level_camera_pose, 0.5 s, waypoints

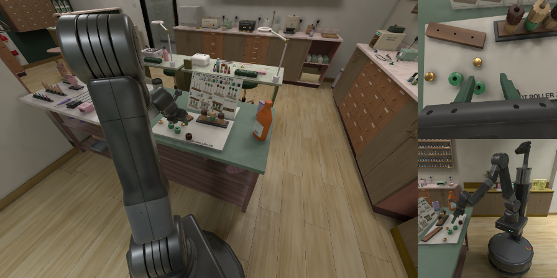R -144 509 675, 18 86 47, 94 0 -35, 49. Base. Head -32 43. Camera 594, 0 68 73, 100 0 0
R464627419518586547594500465049 B500500500 E500500

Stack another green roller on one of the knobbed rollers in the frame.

R458629419517586547594500465049 E501500
